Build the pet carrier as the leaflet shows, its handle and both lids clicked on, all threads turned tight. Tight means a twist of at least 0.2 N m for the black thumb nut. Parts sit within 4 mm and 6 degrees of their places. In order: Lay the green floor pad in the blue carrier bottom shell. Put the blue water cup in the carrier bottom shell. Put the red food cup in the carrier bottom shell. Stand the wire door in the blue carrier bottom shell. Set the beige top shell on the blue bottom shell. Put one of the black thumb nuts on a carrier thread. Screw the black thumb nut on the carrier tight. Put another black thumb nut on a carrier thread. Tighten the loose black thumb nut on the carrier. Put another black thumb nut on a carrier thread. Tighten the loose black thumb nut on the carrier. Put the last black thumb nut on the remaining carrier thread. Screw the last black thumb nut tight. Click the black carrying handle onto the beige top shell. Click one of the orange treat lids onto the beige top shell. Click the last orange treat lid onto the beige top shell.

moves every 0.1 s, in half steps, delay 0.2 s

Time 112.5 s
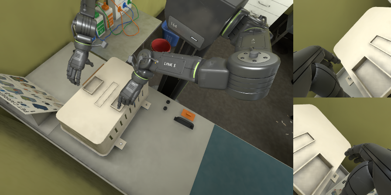C563 R446640345499600496462496408081t513482599i517597600m504594602r489597598l476595581e452596444 L494640317497600497562504579060t513511603i513412604m506463562r491466556l482467550e566561300

Rt500506503m502466467r502457459l505447469
Rr502483466l502470464
Rr501497488
Rm501499494r500499495l501500491
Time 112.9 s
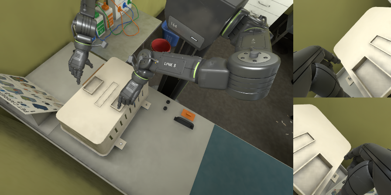C563 R446640345499600496462496408062t512489603i513589603m505538568r491535562l481532560e452596444 L494640317497600497562504579060t513511603i513412604m506463562r491466556l482468550e566561300

Rr500500497l501500496
hold
Rm500500499r500500498
hold
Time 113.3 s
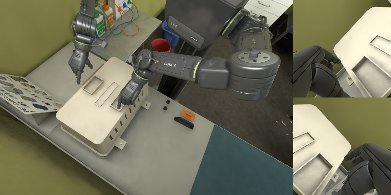C563 R446640345499600496462496408060t512490603i513589603m506537563r491534556l482532551e452596444 L494640317497600497562504579060t513511603i513412604m506463562r491466556l482468550e566561300

hold
R501504516t501504501i500497501 Lt500499500i500501500
R498510532500496500500t500511501i499487502 Lt500493501i500507501
R494522565500492500500t500515501i500482502 Lt500488501i500512501
R490532593500488500500t500513500i500485501 Lt500485501i500510500
R488546619500486500500t500511500i500489500 Lt500487501
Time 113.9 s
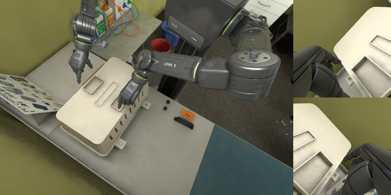C563 R446642348499600496463496407050t513497605i512581605m505537562r491534556l482532551e452596449 L495640316497600497562504579053t513507604i513419606m506463562r491466556l482468550e566561300

R489554633502482500500t500505500i500496500l500501499 Lt500487500i500506499
R491560639502482500500t501523497i502478496m500500498r500500498l500501498 Lt500487500i500510500
R497564638502480500500t500504500i500497500m499500500r501500500l500501500 Lt500490500i500511500
R505566638502480500500t500505500i500495500m500499500r500500501 Lt500497500i500505500
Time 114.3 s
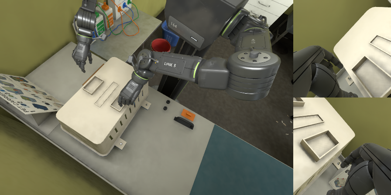C563 R444649367499600496471496404030t513509605i513567605m505537562r491534555l482533550e457592467 L494640317497600497562504579031t513490605i513429606m506463562r491466556l482468550e566561300

R515570635502480500500t500494501i499509501m500500501r500500501l500500501 Lt502479495i502521495m500500498r500500498l501499498
R527570630502480500500t500496500 Lt500499500i500503500m499500500r501500500l501500500
R544572621502480500500t500497500 Lt501487497i501514497m500500499r500500499l500500499
R569566602502482500500i500501500 Lt499508502i499492502m500500501r500500501l500500501
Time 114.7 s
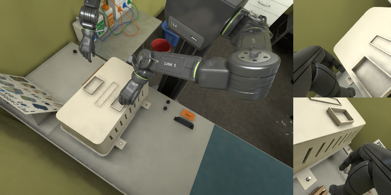C563 R445662393500600497484497401023t513515605i513564605m505537562r492534556l482533550e465585481 L495640317497600497562504579006t514474603i514447604m505463561r492466555l482467549e566561299

R591562576502484500500 Lt499506501i499494501
R613554546502486500500
R628548519502488500500
R620556502502490500500
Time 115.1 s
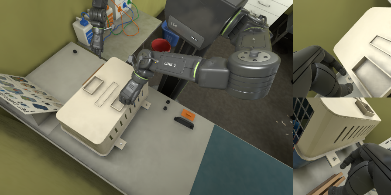C563 R455672407499600498493498400025t513513604i513565605m505537562r492534556l482533550e469582486 L494640317497600497562504579014t513480604i513441605m506463562r492466555l482467550e566561299

R602572493
R568598493500496500500
R540622495
R520632497e484596447
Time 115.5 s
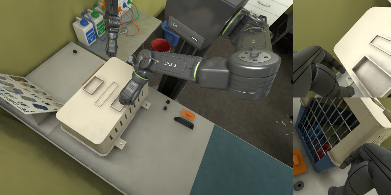C563 R474683408500600499498499400025t513513604i513565605m505537562r492534556l482533550e466589483 L495640317497600497562504579017t512482605i513440605m506463562r492466556l482467550e566561300

R512630499e497598454
R508604499e506582468
R506576502e511562479
R504542502e509536489
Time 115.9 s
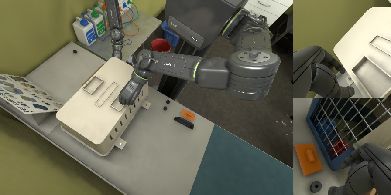C563 R477706407500600499498499400025t513513604i513565605m505537562r492534556l482533550e465604475 L494640317497600497562504579017t512482605i513440605m506463562r492466556l482467550e566561300

Re504516494
hold
hold
hold
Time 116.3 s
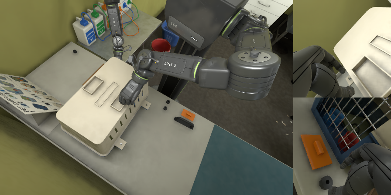C563 R477712407500600499498499400025t513513604i513565605m505537562r492534556l482533550e466609474 L495640317497600497562504579017t512482605i513440605m506463562r492466556l482467550e566561300

hold
hold
R502500500
R500500500
R500500498
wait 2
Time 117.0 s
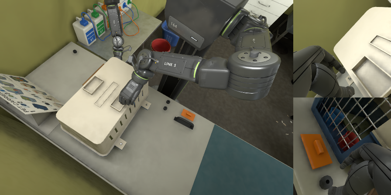C563 R477712407500600499498499400025t513513604i513565605m505537562r492534556l482533550e466609474 L494640317497600497562504579017t512482605i513440605m506463562r492466556l482467550e566561300

hold
R504512502
R504526502498500500500
R504542502
R504550504
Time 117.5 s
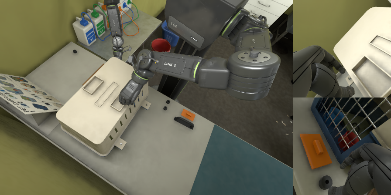C563 R477714407500600498498498400025t513513604i513565605m505537562r492534556l482533550e467610473 L495640317497600497562504579017t512482605i513440605m506463562r492466556l482467550e566561300

R504546504
R504534504
hold
R502506500
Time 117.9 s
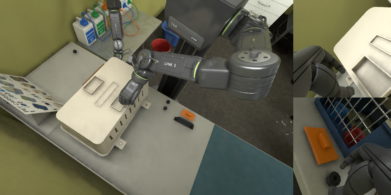C563 R477721407500600498499498400025t513513604i513565605m505537562r492534556l482533550e471617473 L494640317497600497562504579017t512482605i513440605m506463562r492466556l482467550e566561300

hold
hold
Rt500503500i500498500
Rt500509500i500492500
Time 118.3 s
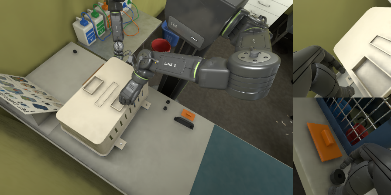C563 R477722407500600498498498400025t513513604i513565605m505537562r492534556l482533550e471618473 L494640317497600497562504579017t512482605i513440605m506463562r492466556l482467550e566561300

Rt500504500i500495500
Rt500506499i500495499m500500499r500500499l501500499
Rt500501500i500499500m500500501r500500499l501500500
Rt500503500i500496500m500500501r499500500
Rt500503500
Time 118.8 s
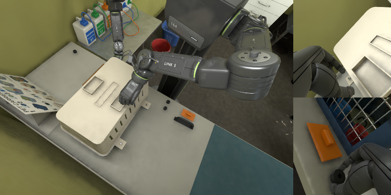C563 R477722407500600498498498400015t513520604i513559605m505537562r492534555l482533550e471618473 L494640317497600497562504579017t512482605i513440605m506463562r492466556l482467550e566561300

Rt500504500i500496500r500500501
Rt500504499i500497499m500500499
Rt500509498i501491498m500500497r500500498l500500498
Rt501514496i502486496
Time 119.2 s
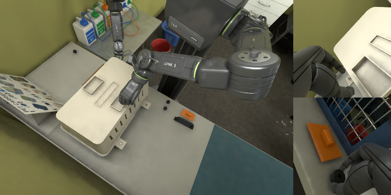C563 R477722407500600498498498400013t513521605i513558605m505537563r491534556l482533550e471618473 L494640317497600497562504579017t512482605i513440605m506463562r492466556l482467550e566561300

Rm500500497
Rt501515496i502486496m500500497r500500498l501500498 L502498502500502502500
R502488500t501512497i502488497r500500498 L488500503498508504500
R502474500t500507498i501492498m500500497r500500498l501500498 L470500506494518506500
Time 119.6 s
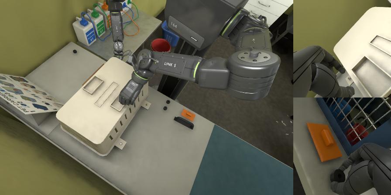C563 R477722407500600498498498400011t513523604i513556605m505537559r491534554l482533548e471618473 L494640317497600497562504579017t512482605i513440605m506463562r492466556l482467550e566561300

R502444500t500506499i500494499r500500498l500500498 L437502510489536513500
R500414500m500500497r500500498 L407504516483552517500
R500382502r500501498l500500498 L383512522482564523500e466556508
R496364502t500508498i501492498m500501498l500501498 L375520523482570527500e470586504
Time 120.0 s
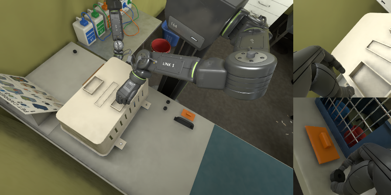C563 R477715407500600498498498400012t513522604i512557605m505537556r492533551l482533546e468612474 L485641318491599493574512567017t512482605i513440605m506463562r492466556l482467550e563563301

R482358501t501509498i502490498r500501498 L391532518486562527500
R468364498t500512497i502488497m500501499 L417540512490548523500
R449388491t500513497i502486496m500500499r500501498l500501499 L448540508493530517500
R437412484t501515496i502485495 L474538506497518510500
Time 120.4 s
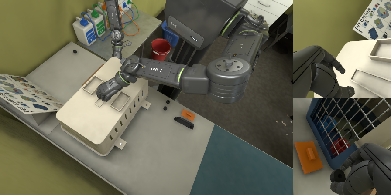C563 R475695407499600498498498400012t513522604i513557605m505538554r492534549l482534544e465593479 L467644321476597490589525539017t512482605i513440605m506463562r492466556l482467550e558576302

R424432475t501514496r500501499 L490534503
R415440454r500501499 L498530500
R411446428500498500500t501510497i502491497 L502528500
R421452401t501512497i502489497e455506435 L502522500
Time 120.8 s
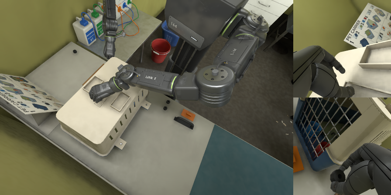C563 R463681405499600498498498400011t513523604i512556605m505538553r492535547l482535543e466587482 L462651322471595491591531528017t512482605i513440605m506463562r492466556l482467550e557583303

R440460384t501513496i502488496 L504520500
R458484389500498500500t501514496i502486496 Lt501504501
R475510405t501513497i502487497 Lt501506501
R488530435t500514496i502486496 Lt501508502
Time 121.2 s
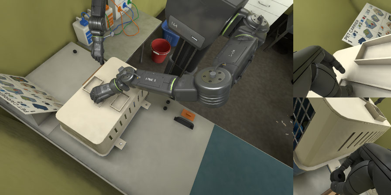C563 R451673389500600498499498400011t513523604i513556605m505538553r492536547l482535543e458588470 L462652322470595491591531528013t512477603i513440605m506463562r492466556l482467550e557584303

R494536464 Lt501509502
R497526486 Lt501510502
R500514496t501512497i502488497 Lt501511502
Rt500507498i501492498 Lt501512502
